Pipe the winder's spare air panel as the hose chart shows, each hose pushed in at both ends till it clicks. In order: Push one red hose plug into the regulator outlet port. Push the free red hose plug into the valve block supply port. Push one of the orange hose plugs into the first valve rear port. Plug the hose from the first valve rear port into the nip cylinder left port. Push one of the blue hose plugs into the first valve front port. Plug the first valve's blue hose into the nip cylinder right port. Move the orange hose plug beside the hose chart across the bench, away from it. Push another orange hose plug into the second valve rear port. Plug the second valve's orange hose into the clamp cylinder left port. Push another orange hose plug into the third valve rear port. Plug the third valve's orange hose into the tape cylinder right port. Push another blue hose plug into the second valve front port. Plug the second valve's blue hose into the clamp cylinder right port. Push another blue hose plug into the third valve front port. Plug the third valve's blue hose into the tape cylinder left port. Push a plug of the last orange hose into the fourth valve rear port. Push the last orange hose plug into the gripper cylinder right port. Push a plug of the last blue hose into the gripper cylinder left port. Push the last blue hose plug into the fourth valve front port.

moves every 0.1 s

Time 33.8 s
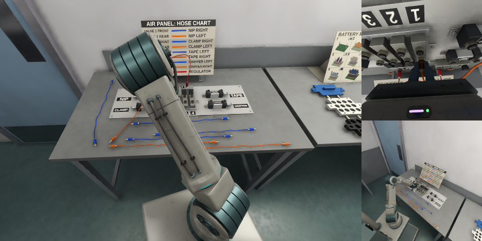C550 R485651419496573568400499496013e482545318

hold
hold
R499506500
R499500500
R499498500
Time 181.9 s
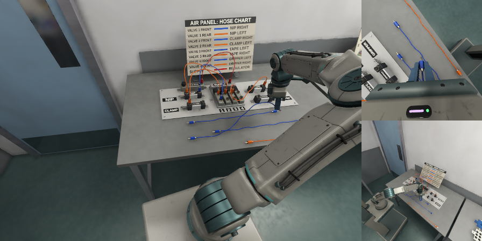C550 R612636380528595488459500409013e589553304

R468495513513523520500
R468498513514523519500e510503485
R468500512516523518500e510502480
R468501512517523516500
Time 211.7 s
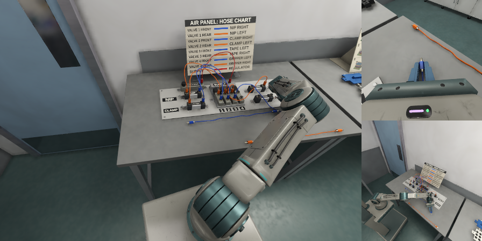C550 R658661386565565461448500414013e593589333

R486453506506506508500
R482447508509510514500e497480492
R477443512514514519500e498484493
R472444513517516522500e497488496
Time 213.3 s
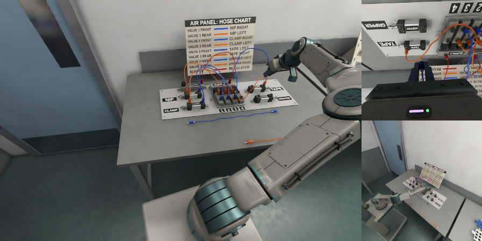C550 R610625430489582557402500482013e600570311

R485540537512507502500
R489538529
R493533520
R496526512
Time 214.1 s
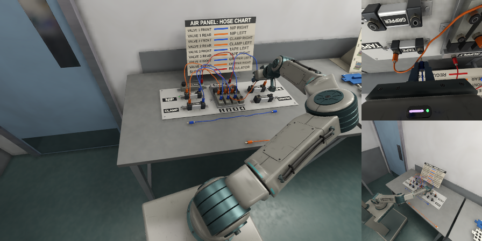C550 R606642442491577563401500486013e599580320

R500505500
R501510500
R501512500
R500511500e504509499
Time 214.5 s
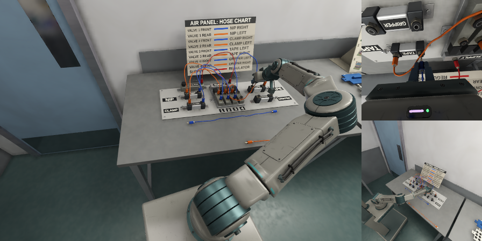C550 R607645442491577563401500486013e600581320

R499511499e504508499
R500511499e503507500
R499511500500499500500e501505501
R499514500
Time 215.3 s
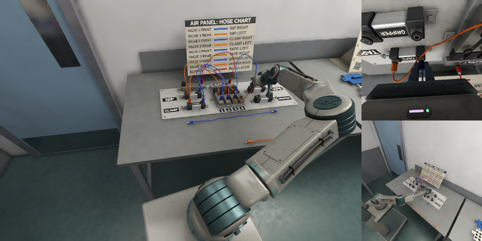C550 R607649443491575566401501486013e602584321

R499517499
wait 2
R499508499
R499500499
R499498499
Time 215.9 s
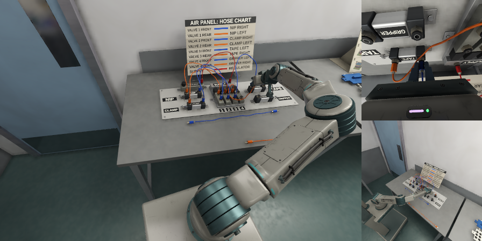C550 R607649442491576564401500486013e601584320

hold
hold
R499498499500500500511
hold
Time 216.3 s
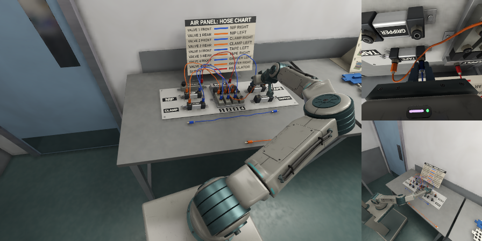C550 R607649442491577563401500486024e601584320

hold
hold
hold
hold
hold
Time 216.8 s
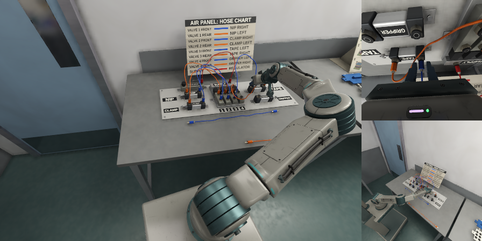C550 R607649442491577563401500486024e601583320

R501490490500500500506
R503480477
R506472461
R506475451498502501500e506469456
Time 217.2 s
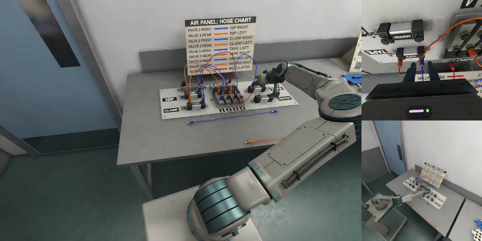C550 R608641431492577563401501486030e602576312

R507479444491509500500e493457461
R505484440483517500500
R499489443478522500500
R495493449476524502500
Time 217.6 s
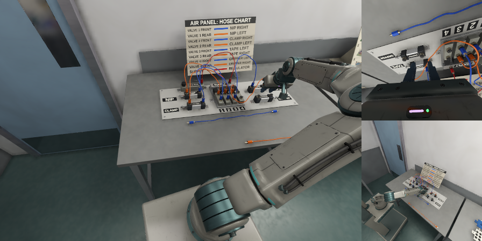C550 R609636408504589545400500510030e595557301

R491496455476524504500
R488497459476524505500
R486498461476524507500e485492511
R485498464477524509500
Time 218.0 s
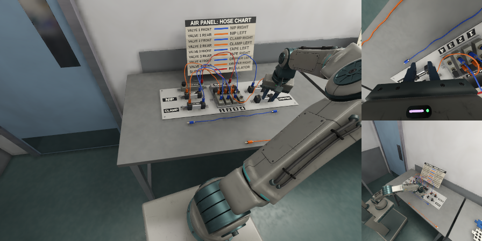C550 R604635392505599512409500542030e584548303

R484499465479524512500
R482499466480524513500
R482499466480524515500
R482501467481524517500
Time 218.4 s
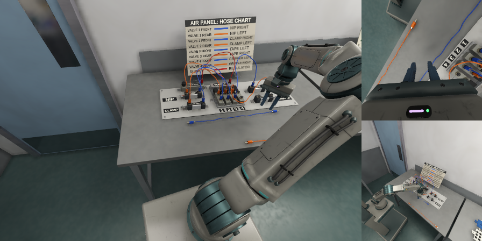C550 R597634378485598485428500569030e583549306

R481502466483524518500
R480503465485524519500e514508490
R479506464487524520500e517508483
R479510463488524521500
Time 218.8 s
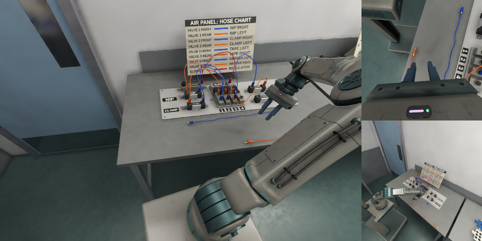C550 R591636366458588477451500587030e588551302

R478517462490523522500
R478523463493522521500
R484529470495518518500
R489531480497513514500
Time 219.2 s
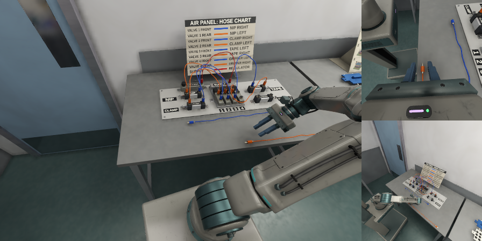C550 R583644352430570485479500598030e596555293

R493530490498507508500e519520493
R496525495
R499515498
hold
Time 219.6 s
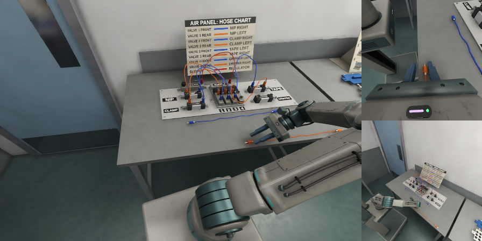C550 R581654349424564488485500599030e601562291

R500500500
hold
R500501500500500500493
R499508504
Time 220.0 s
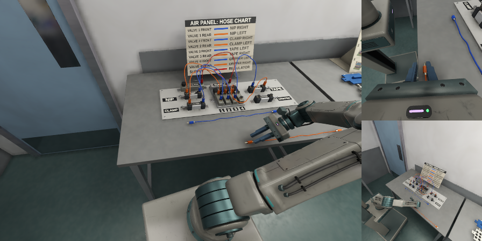C550 R581655349424564488485500599023e601562292

R498516507
R498520506
R499519502
R500514500
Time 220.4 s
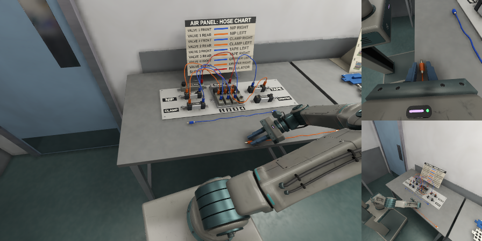C550 R580662351424564488485500599023e603566295

R500510500
hold
R500503500500500500477
hold
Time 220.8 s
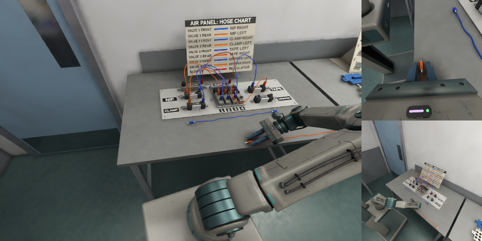C550 R580663351424564488485500599014e604568295

hold
hold
R500503498500500499500
hold
hold
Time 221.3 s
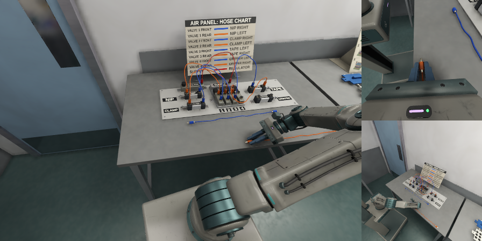C550 R580663351424564489485499599013e604568295

R500489499499499498500
R501474501500496496500e488481497
R501458507502489491500e477469502
R501453512504482486500e469464508
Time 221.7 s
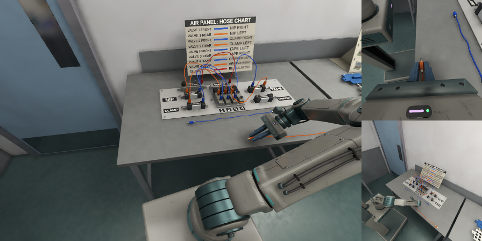C550 R581654352429569485478499598013e600561295

R502455520506477482500e465465514
R503463526508476480500e467472516
R504472530510475481500e472480516
R504479533511475482500e476485515
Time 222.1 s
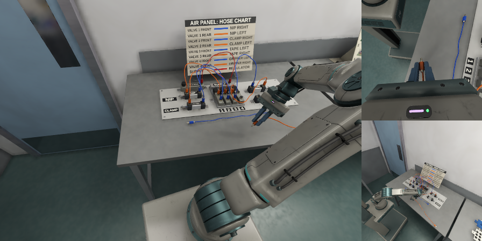C550 R582639361457587474448499585013e586549301

R505487535513475483500e480489513
R505492537515475484500e483491510
R505496536517475485500e487492506
R504498536518475486500e490493502
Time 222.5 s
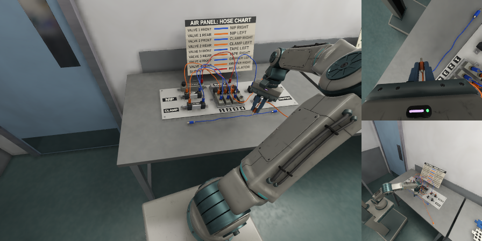C550 R583635376486598483421499561013e579545305

R504500536519475488500
R504501537520475490500
R504501538521475493500
R503501540521475494500
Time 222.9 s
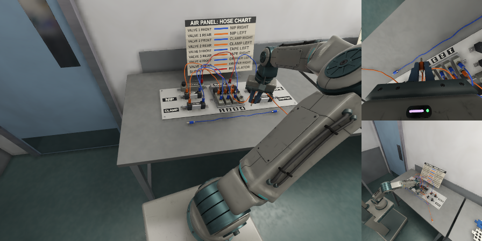C550 R585635391502600509405500530013e578544304

R502501543521475496500
R500501547522475498500e523518499
R498502551520477500500e528527506
R496503554518481501500e526533515
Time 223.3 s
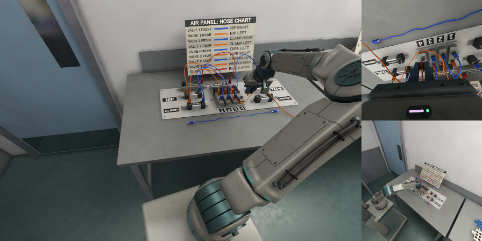C550 R585635410498593538400500496013e586550305

R493508551511488501500e516531526
R494512542e505525530
R496516529e500519527
R497517519
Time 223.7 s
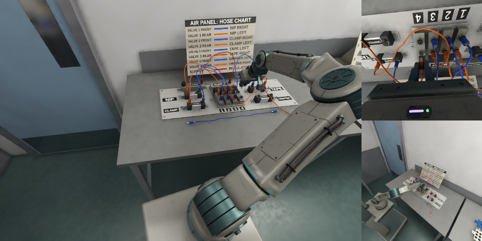C550 R583639427493589546401500485013e589561316

R499512509
hold
hold
hold
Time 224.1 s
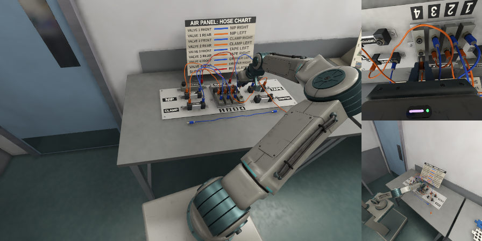C550 R582642429493589546401500486013e589563319

hold
R500507500
R500513500
R500515500
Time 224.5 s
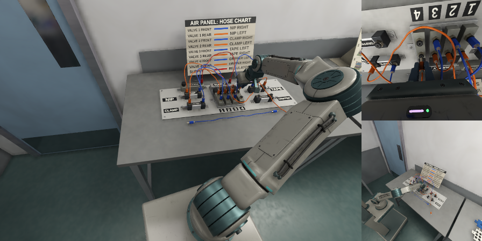C550 R583645429493589546401500486013e590564319

R500512499
R499510499
R499511500
R499515500
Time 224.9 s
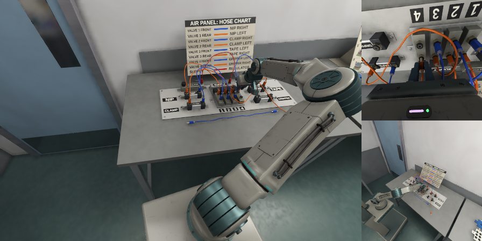C550 R583647430494588547401500486013e590565321

R500520500
R500526499
R500530498
R500531497
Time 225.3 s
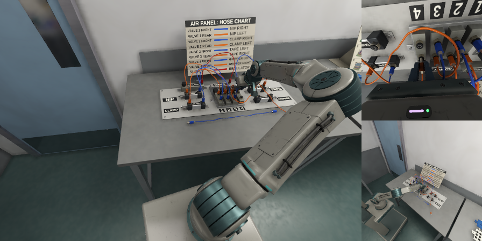C550 R583648431494586551401501486014e590565321

R500529496
hold
hold
R501517493
hold
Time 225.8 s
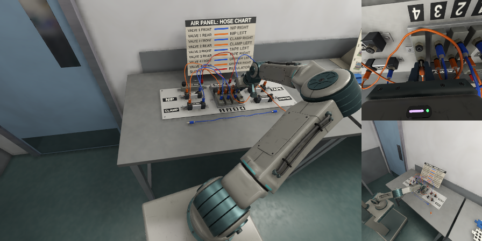C550 R583651431493587550401501486013e590566322

R501515493
R501508493
R501500493
R501498493
hold
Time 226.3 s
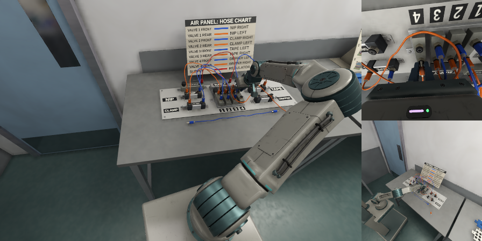C550 R583650429493588547401500486013e590566321

R499499500
hold
hold
hold
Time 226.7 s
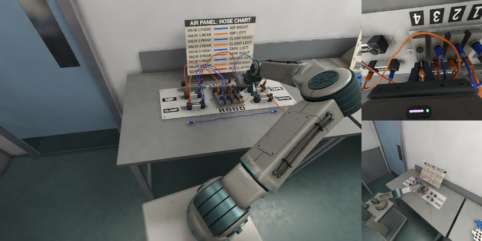C550 R583650429493589546401500486013e590566321

R500486500e501497496
R500474500e499493493
R500476500e498493494
hold
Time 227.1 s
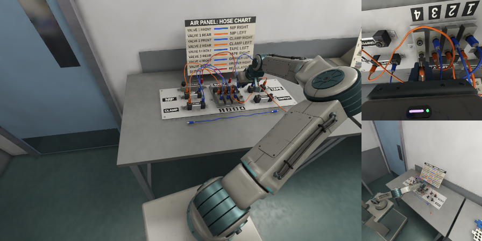C550 R583643429493588546401500486013e589563319

hold
hold
hold
R502493488
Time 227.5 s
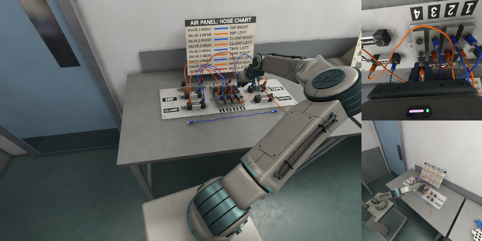C550 R582642429493589546401500486013e589563319

R504486475
R507484458499503500500
R507489448496507500500
R505494442491515500500e482464467
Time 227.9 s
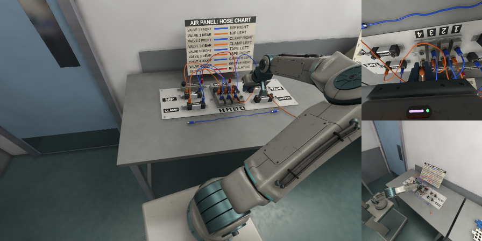C550 R585638415496589545400500490013e588553306

R502496441487523500500e472464476
R499498445484528501500
R497499450483529503500
R495499454483529505500
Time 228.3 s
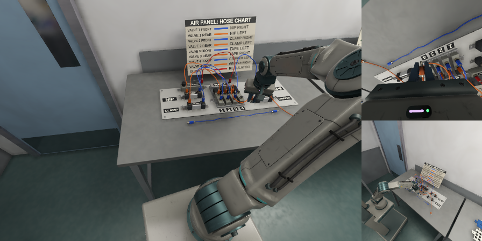C550 R585637390507597523405500530013e576540299

R494499457484529506500
R493498459485529507500
R493499461486529509500e494494494
R492501461487528511500e500497492
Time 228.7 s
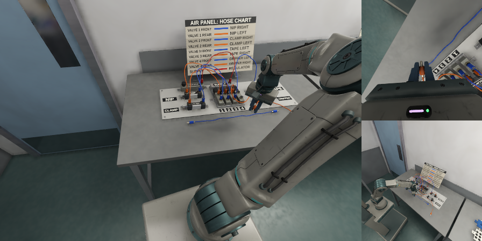C550 R582637373500600501424500565013e570536297

R492504461488528512500e502498491
R492509461489529513500e504499490
R492516463491529513500e509502490
R493527466492528514500
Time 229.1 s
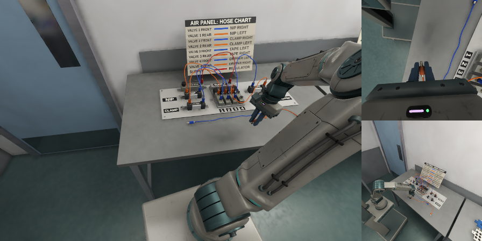C550 R579641358480598491456500590013e572536293

R494535471494527515500
R496540479496523513500
R497540487498517509500
R498535493499509505500
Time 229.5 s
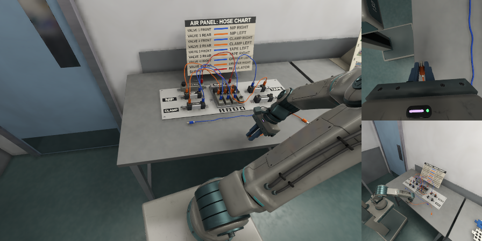C550 R577657351462592494484500599013e582542292

R499527497e517516505
R500519499
R500513500
R500506500
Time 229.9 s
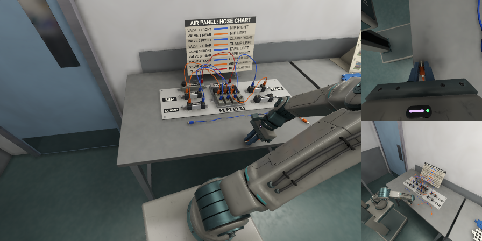C550 R577664350461592494484500599013e587547294

hold
hold
hold
R500500500500500500517
hold
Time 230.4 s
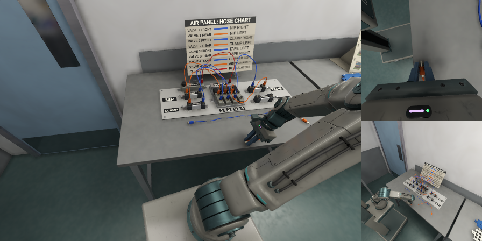C550 R577664350462592494484500599025e587547294

hold
hold
hold
hold
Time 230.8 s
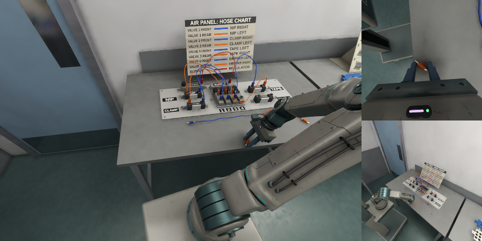C550 R577664350462592494484500599030e587547294

R502492500498501507500
R504485501497501515500
R505484500496500525500
R503488500496500530500e539542495
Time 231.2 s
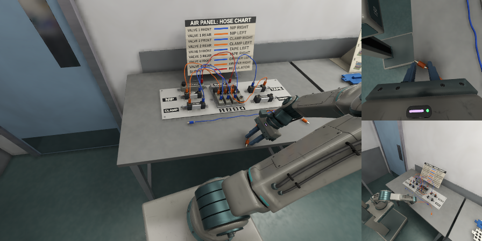C550 R578660350445583491485500599030e593552292

R504487501496500526500e533538496
R504484501497500518500
R501487500499500510500
R500495500
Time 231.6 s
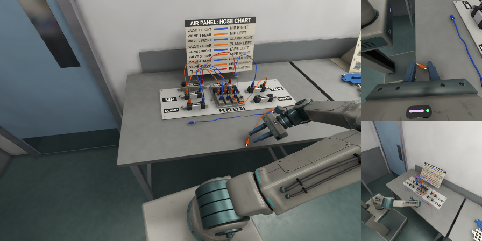C550 R580654350425565489485500599030e603563291

hold
hold
hold
hold
R498502499499489500493
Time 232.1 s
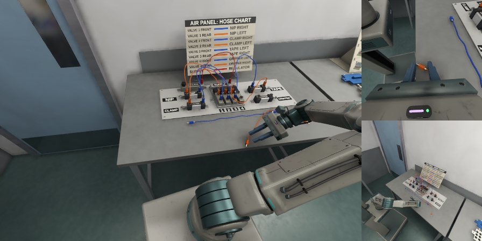C550 R580654351424564489485499599030e603563291

R497503499499478500500
R496504500500472500500
R497504499500472500500
R497503499500472500500e496511527
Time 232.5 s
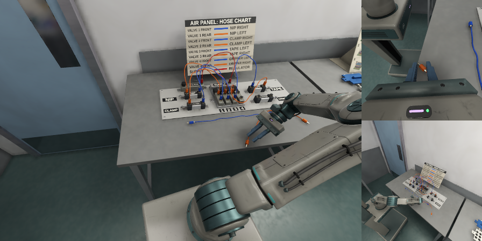C550 R579656350432564464453500588023e602567301

R498503500499472500500
R498503500499472500500
R498503500500472500500
R498504500500472500500e492507522
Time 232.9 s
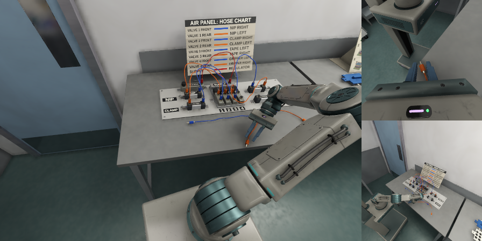C550 R578657350451564441423500563023e599570312

R499506500500474500500
R499511500500483500500
R499515499
R500514499
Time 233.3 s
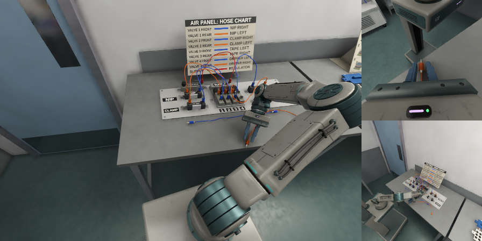C550 R577661350467564431409500542023e597574318

R501510500
R500506500
R500503500500500500477
hold
